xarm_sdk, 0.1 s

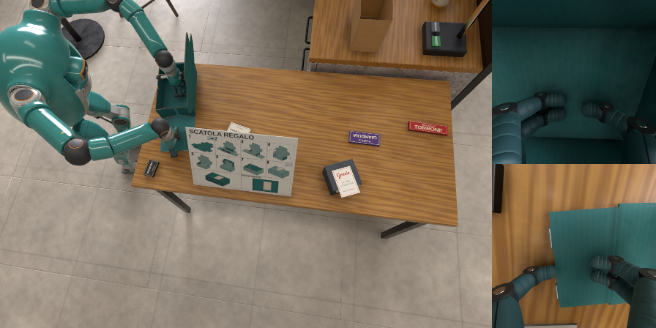R 541 -311 4, -1 9 -100, 3 100 9, 43, tips 0 -32 130, 12 28 131, -12 29 132. L 565 -19 -1, 7 -2 -100, 7 100 -2, 18, tips 0 18 126, 12 -17 127, -12 -17 128. Base. Camera 943 -912 1364, -6 34 -94, 100 -5 -8
right.set_servo_cartesian([541.3, -310.6, 4.3, 174.7, -0.8, 178.4])
right.set_gripper_position(293)
right.move_thumb(0.0, -31.6, 130.4)
right.move_index(11.5, 28.4, 130.6)
right.move_middle(-11.5, 29.5, 132.2)
left.set_servo_cartesian([565.3, -19.5, -1.0, -178.9, 4.3, 175.8])
left.set_gripper_position(119)
left.move_thumb(0.0, 17.6, 126.0)
left.move_index(11.5, -17.3, 126.9)
left.move_middle(-11.5, -17.0, 128.5)
base.move(0.0, 0.0, 0.0)

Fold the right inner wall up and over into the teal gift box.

right.set_servo_cartesian([542.0, -307.8, 12.6, 166.1, -0.6, 178.5])
right.set_gripper_position(238)
right.move_thumb(0.0, -27.6, 129.4)
right.move_index(11.5, 23.4, 129.6)
right.move_middle(-11.5, 22.5, 129.3)
left.set_servo_cartesian([564.7, -16.2, -10.8, -179.4, 4.1, 175.7])
left.set_gripper_position(160)
left.move_thumb(0.0, 21.1, 128.9)
left.move_index(11.5, -19.8, 130.8)
left.move_middle(-11.5, -20.0, 130.4)
base.move(0.0, 0.1, 0.0)
